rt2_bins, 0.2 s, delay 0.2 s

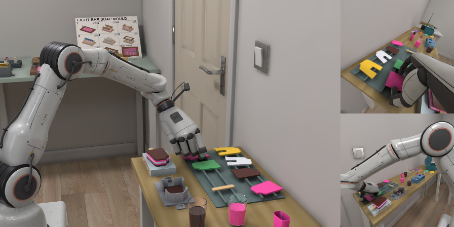R 649 237 890, 34 5 -94, 18 -98 2, 29, tips 23 31 158, 23 101 157, 9 61 96, -14 57 86, -30 58 78. Base. Camera 247 -1126 1538, 21 92 -33, 98 -22 0

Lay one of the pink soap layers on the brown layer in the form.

0 126 125 141 128 128 141 229 128 128 128 128 128 128 128 128 127 128 128 127 128 129 127 128 128 128
